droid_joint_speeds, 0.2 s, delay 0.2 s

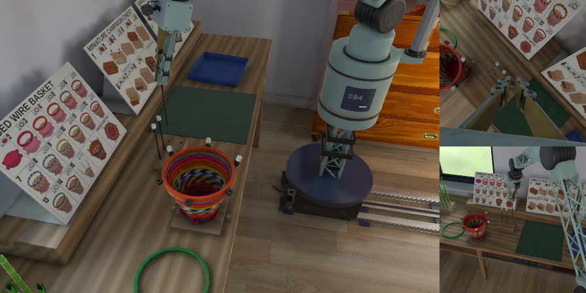R joints 51 36 88 1 42 -1, 607 -717 315, 16 -19 -97, -78 -63 -1, 13. Torso joints 161. Base. Camera 1506 -341 859, -74 -15 -66, -20 98 0

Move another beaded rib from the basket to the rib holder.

[0.00, 0.03, 0.05, 0.00, -0.08, 0.00, 1.00, 0.000, 0.000, 0.000, 0.00]
